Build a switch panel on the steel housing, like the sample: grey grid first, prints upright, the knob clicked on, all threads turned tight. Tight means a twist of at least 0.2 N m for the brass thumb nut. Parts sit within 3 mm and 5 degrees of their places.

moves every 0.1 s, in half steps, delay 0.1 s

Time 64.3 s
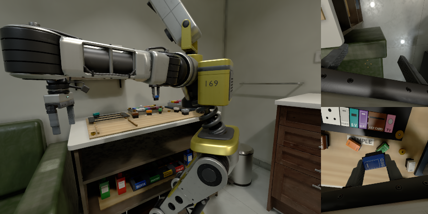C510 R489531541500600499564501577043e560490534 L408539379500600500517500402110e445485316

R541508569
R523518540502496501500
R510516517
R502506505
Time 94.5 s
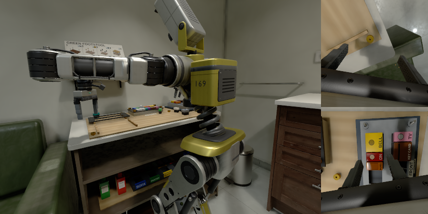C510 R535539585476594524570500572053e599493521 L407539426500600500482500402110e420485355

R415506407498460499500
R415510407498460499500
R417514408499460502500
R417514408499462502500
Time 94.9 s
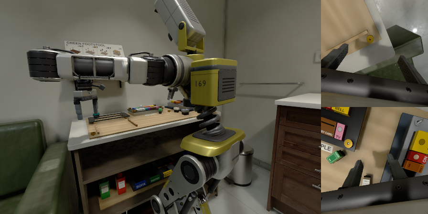C510 R516540565470594516546499589053e597494522 L407539426500600500482500402110e420485355

R420516411500462500500
R423526414500464500500e453508509
R437532431498472499500
R462532456497482501500
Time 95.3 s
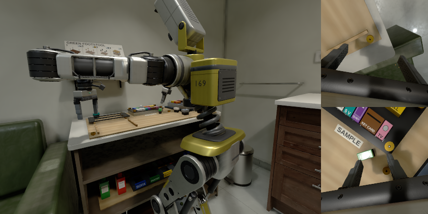C510 R501544548467594508523499597053e589496524 L407539426500600500482500402110e420485355

R483526478499490502500
hold
R498502499500500500500
hold
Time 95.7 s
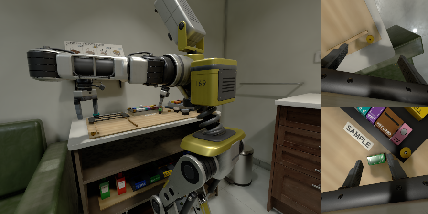C510 R496549542466594505514500599053e585498524 L407539426500600500482500402110e420485355

hold
R501512503
R502526505
R501534503
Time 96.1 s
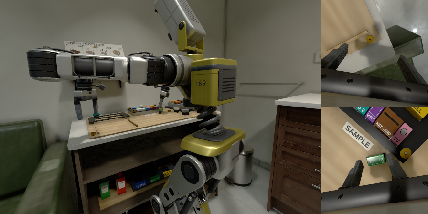C510 R496550542466594505514500599053e585499524 L407539426500600500482500402110e420485355

R500534500
R500528500
R500518500
hold
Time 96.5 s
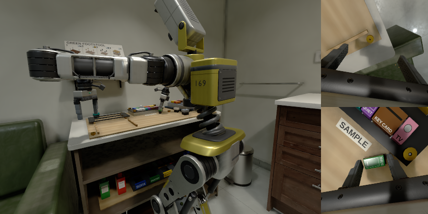C510 R496557543466594505514500599053e585502523 L407539426500600500482500402110e420485355

R500502500
R500500500500500500460
R500500500500500500460
R500500500500500500460
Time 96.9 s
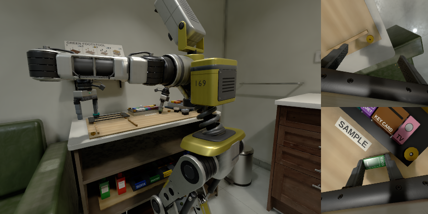C510 R496558542466594505514500599043e585502523 L407539426500600500482500402110e420485355

R500500500500500500490
R500500500500500500490
R500500500500500500490
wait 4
R500492500
R504482502500502500500
R516466509500508500500
R533454516500516500500
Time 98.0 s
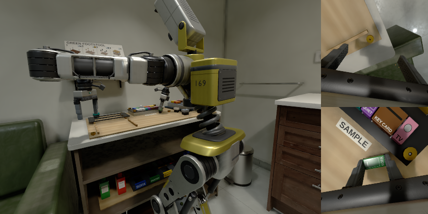C510 R496556543466594505515500599043e585501523 L407539426500600500482500402110e420485355

R556446527500526500500
R579444539500536500500
R594448545500542500500
R598452547500546500500
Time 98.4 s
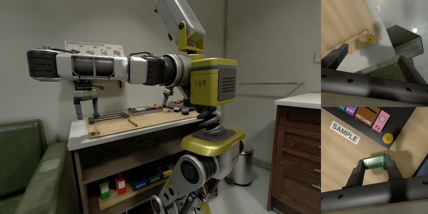C510 R508545548468594511533500594043e595497522 L407539426500600500482500402110e420485355

R599456547498548499500
R601458548501546498500
R601470548501546498500
R599486547500546500500
